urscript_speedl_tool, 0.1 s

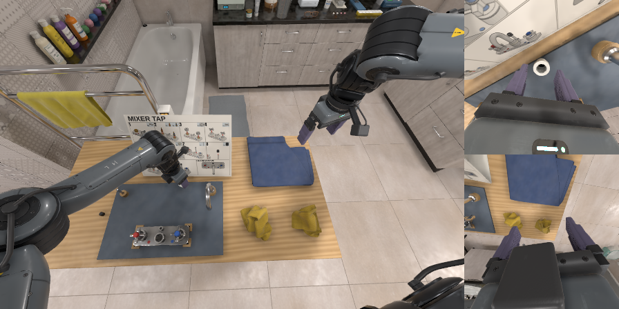R 256 430 310, 0 100 0, 94 0 35, 94. L -223 716 270, 0 100 0, 79 0 -62, 54. Base. Camera 1635, 0 87 49, 100 0 0

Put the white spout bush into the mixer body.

speedl(in_tool([0.000, 0.000, 0.000, 0.00, 0.00, 0.00]), a=5) # right
rq_move(0) # right
speedl(in_tool([-0.002, -0.004, 0.025, 0.00, 0.00, 0.00]), a=5) # left
rq_move(109) # left
set_base([0.000, 0.000, 0.00])
